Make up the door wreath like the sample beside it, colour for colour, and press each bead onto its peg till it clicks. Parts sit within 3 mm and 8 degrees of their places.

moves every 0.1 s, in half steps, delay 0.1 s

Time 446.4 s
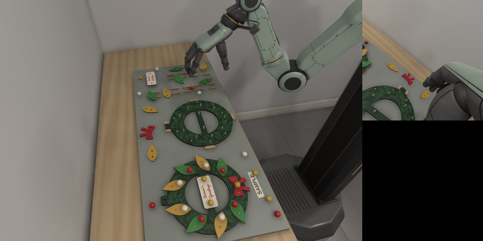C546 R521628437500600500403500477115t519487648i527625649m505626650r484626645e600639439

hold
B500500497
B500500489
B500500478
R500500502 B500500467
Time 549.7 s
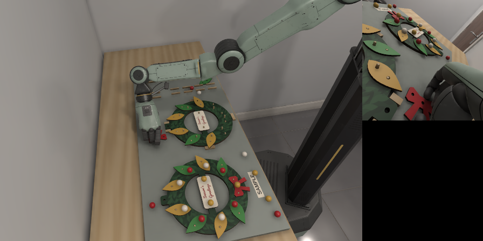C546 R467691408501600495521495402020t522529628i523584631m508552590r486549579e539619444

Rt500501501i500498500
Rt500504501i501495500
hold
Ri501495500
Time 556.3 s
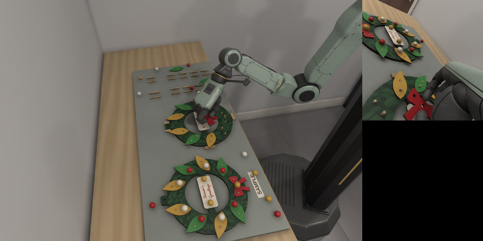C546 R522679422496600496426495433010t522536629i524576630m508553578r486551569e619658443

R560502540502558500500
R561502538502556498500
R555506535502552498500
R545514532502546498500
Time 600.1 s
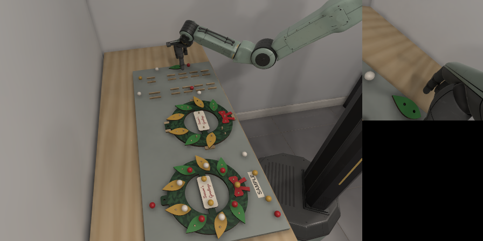C546 R491680534500600502474498597060t520501650i520609650m508553590r486548580e581633470

Rt500506499i500491495
Rt500508500i500490490
Rt500509495i502491485
Rt500510488i502491486
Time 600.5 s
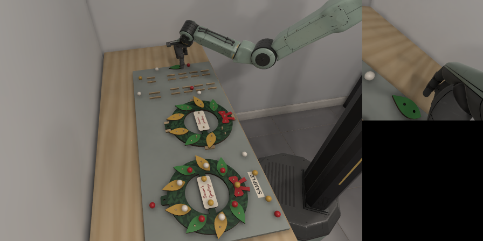C546 R491680534500600502474498597046t520509648i520596642m508553590r486548580e581633470

Rt501510484i501496492
Rt502509485i501496496
Rt501505491i500497499
Rt501504497
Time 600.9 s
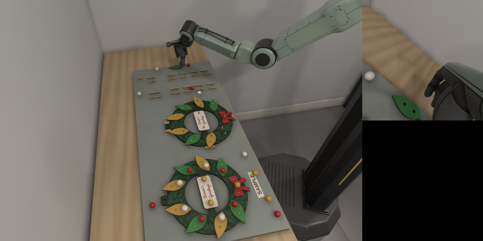C546 R491680534500600502474498597028t522523630i522588630m508553590r486548580e581633470

Rt500502499i500498500
Rt500502500i500499500
Rt500498501
Rt500501500
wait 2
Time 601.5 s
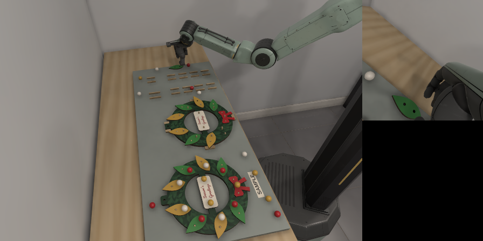C546 R491680534500600502474498597025t522525629i522586630m508553590r486548580e581633470

hold
R491514505500504500500
R481528507500510500500
R481536507500510500500
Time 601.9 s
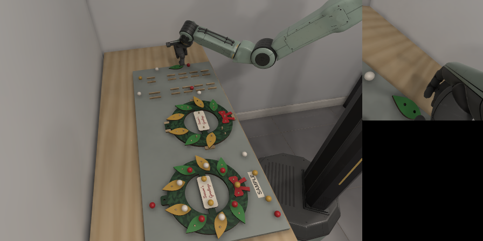C546 R491681535500600501476499597023t522527629i522586630m508553590r486548580e580632470

R487538504502510500500
R496532501
R500524500
R502516500
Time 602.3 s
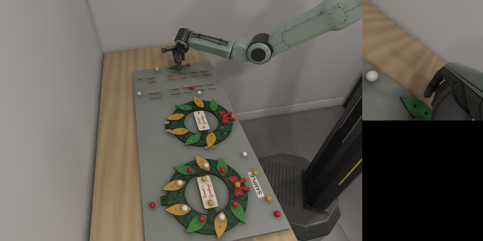C546 R488689536500600502482498598023t522527629i522586630m508553590r486548580e576628471

R500510500
R500506500
hold
hold
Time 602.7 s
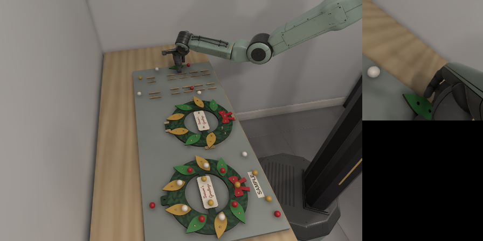C546 R488692536500600502482498598023t522527629i522586630m508553590r486548580e576628471

Rt500503500i500497500
Rt500505500i500495500
hold
Ri500499500
Rt500498500
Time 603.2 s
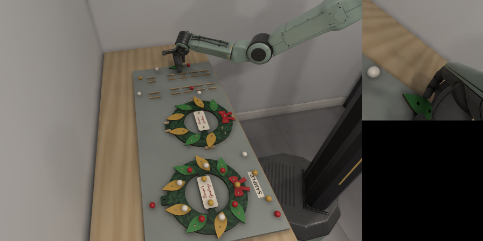C546 R488692536500600502482498598019t522530629i523583631m508553590r486548580e576628471

Rt501500499i501497499m500500498r500501498
Rt501501499i501496498m500499496r500500496
Ri501495499
Rt500502500m500500496r500500496
Rm500500496r500500497
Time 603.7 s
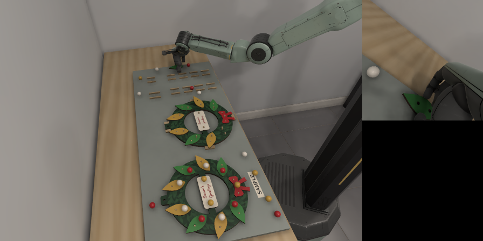C546 R488692536500600502482498598018t523530628i523582630m508552587r486548577e576628471

Rt500503499m501500496r500500497
Rm501500496r500501497
Rm500500496r500501497
R500496500
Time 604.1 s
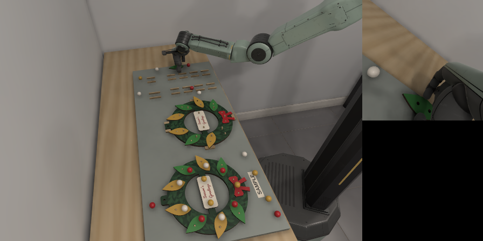C546 R488691536500600502482498598017t523530629i523581630m508552582r486549573e576628471

R500488500m500501498r500501498
R500474498
R501458496500498500500
R507454481498492500500
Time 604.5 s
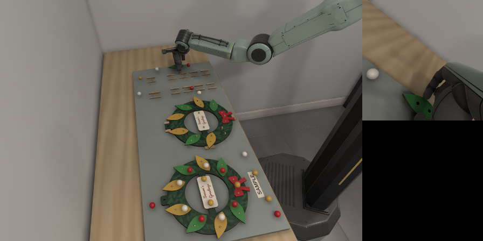C546 R488689536500600502482498598017t523531629i523582631m508553578r486550570e577629471

R517458458498484500500
R524468441500476500500
R528484428500470500500
R534496418500466500500
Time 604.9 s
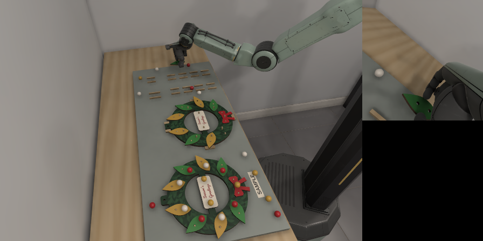C546 R491680528499600502471498596017t523531629i523582631m508553578r486550570e583636466

R536500415500464498500
R535500413498464498500
R535502411498464500500
R535502409498464500500
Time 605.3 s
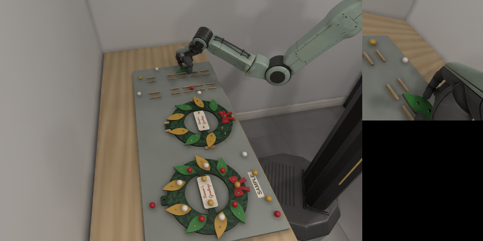C546 R499679509499600502447498585017t523531629i523582631m508553578r486550570e597647458

R535502409498462500500
R535500411498462500500
R535502411498464498500
R535502411498464498500
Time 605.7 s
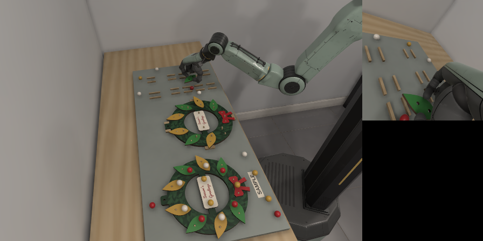C546 R507679489498600502425497566017t523531629i523582631m508553578r486550570e610654450

R535502411498464500500
R537502411498462500500
R537500411498462500500
R535500411498464498500
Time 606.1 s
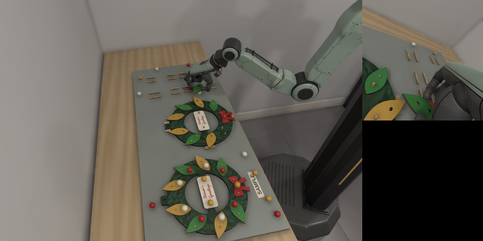C546 R515679470498600502410497543017t523531629i523582631m508553578r486550570e622658445

R535502411498464498500
R535502411498462500500
R535502409498462500500
R535502409498464500500
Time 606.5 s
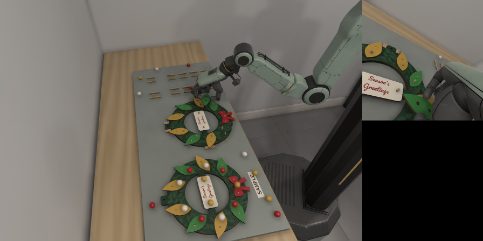C546 R523679450498600501401498517017t523531629i523582631m508553578r486550570e631660442

R535502411498464500500
R533500412498464500500
R532502416498464498500
R531504422498468498500
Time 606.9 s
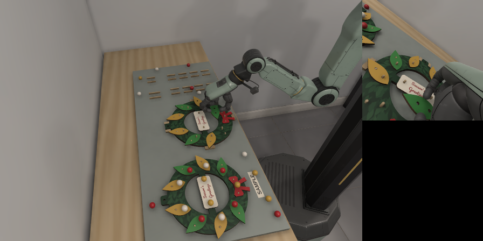C546 R531679430498600501401498489017t523531629i523582631m508553578r486550570e638661440

R528510432498472500500
R521520445498476500500
R514530466498486500500
R507530483498494500500
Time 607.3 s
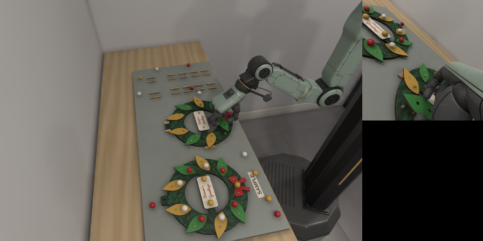C546 R536680417498600501405498470017t523531629i523582631m508553578r486550570e642661440

R501518494
R500504500
hold
hold
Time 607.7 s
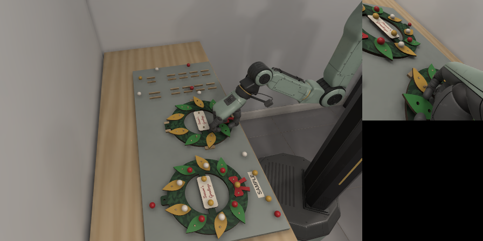C546 R538685413498600500406498465017t523531629i523582631m508553578r486550570e644661440

hold
R500500500495498503500
R500500500495498507500
R502502502497500506500
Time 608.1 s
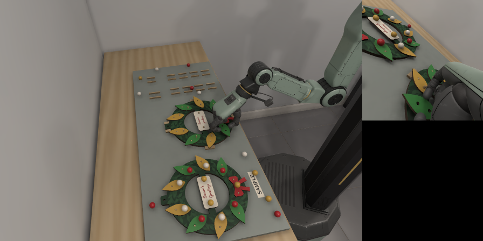C546 R537685413496600498407496465017t523531629i523582631m508553578r486550570e645661441

R502504500
R500506500
R500506500
R500506500
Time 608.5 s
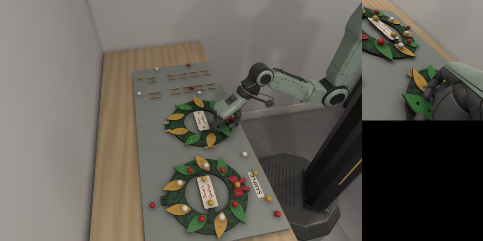C546 R538686413495600497407494465017t523531629i523582631m508553578r486550570e647661441

R500508500
R500508500
R500508500
R500508500
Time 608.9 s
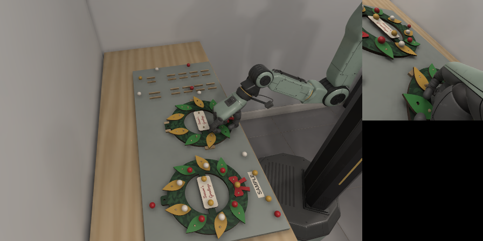C546 R538688413495600497407494465017t523531629i523582631m508553578r486550570e647661441

R500508500
hold
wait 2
Rt500501499i500498499
Rt500501500i500499500
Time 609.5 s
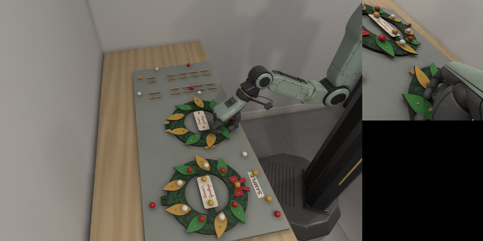C546 R538689413495600497407494465017t523531629i523582631m508553578r486550570e648661441

Rt500499500i500501500
hold
Rt500498500i500502500
Rt500496500i500504500m500499505r500499504
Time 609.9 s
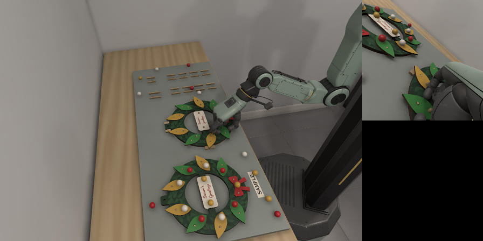C546 R538689413495600497407494465018t523530628i523582631m508553578r486550570e648661441

Ri499504500m500500507r500499506
Rm500500507r500499507
Rm500500506r500499506
hold
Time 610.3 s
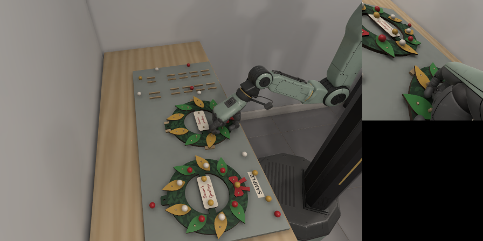C546 R538689413495600497407494465024t523526628i522586631m508553585r486549575e648661441

R500488498m499500503r500500502
R500468498
R511456486m500500501
R526456464500502498500
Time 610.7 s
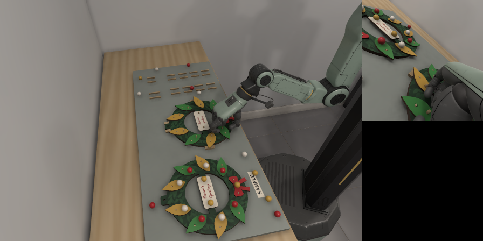C546 R538687413495600497407494465024t523526628i522587631m508552589r486548579e647661441

R540468444
R550486431503502496500
R550498429503504496500
R545500437501502496500
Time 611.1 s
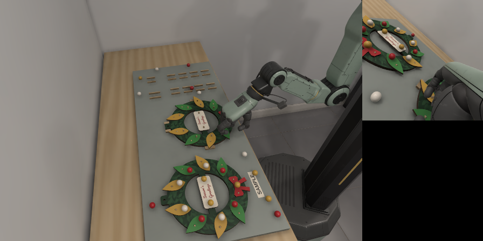C546 R546679402496600498406496466024t523526628i522587631m508552590r486548579e648661442

R534506451501502496500
R524516467
R513518480
hold
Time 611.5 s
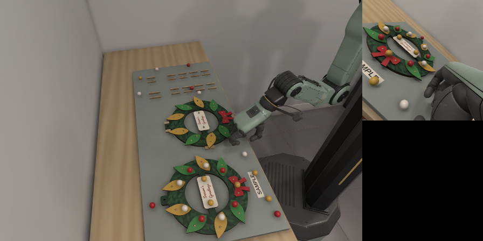C546 R554680391498600500405498469024t523526628i522587631m508552590r486548579e650661443

R502502500
hold
hold
hold
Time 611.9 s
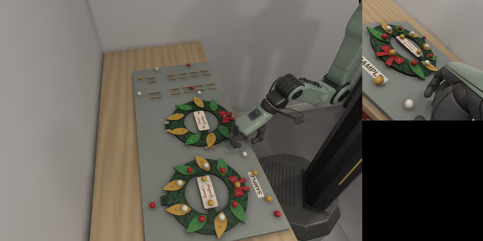C546 R555682390498600499405498468024t523526628i522587631m508552590r486548579e651661444

Rt500503500i501496500
Rt500505500i501495500
Ri501495500
Ri500496500
Rt500502500
